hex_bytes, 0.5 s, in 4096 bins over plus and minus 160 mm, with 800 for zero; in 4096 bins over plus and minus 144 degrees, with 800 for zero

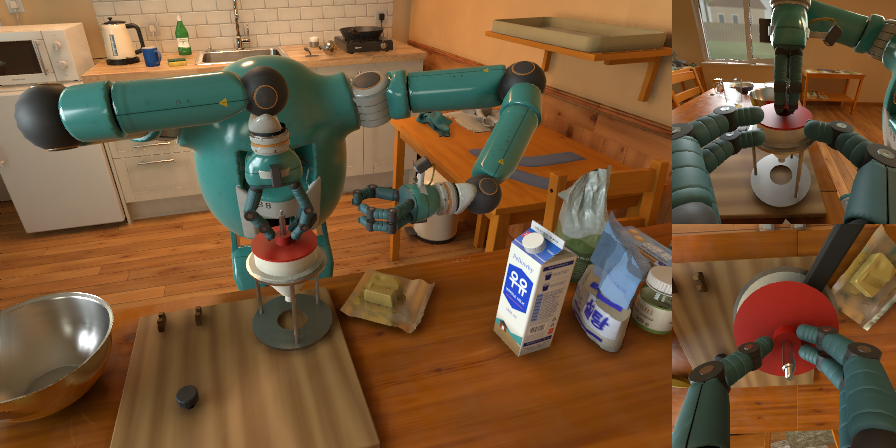R -105 387 651, 2 100 -1, 97 -2 23, 24, tips 0 -19 145, 12 20 146, -12 22 147. L 24 359 673, -98 -1 -19, -19 2 98, 34, tips 0 27 130, 12 -25 131, -12 -25 131. Base. Camera 609, -1 50 87, 100 3 0

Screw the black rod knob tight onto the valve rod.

79079340580380477C87180071C80F8008C88018008B8801800800800800800800B9C800800800800800800800800800800800800
